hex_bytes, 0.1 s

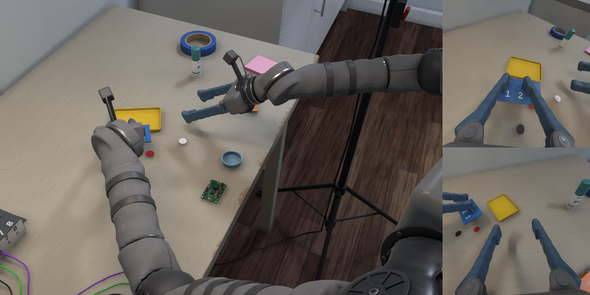R -46 796 960, -76 55 34, 40 -2 92, 74. L -221 789 868, -15 56 82, 98 0 18, 31. Camera 865, 1 70 71, 100 -2 0

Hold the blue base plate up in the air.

78980E7198867EA7A160985191884579A81084DC6A
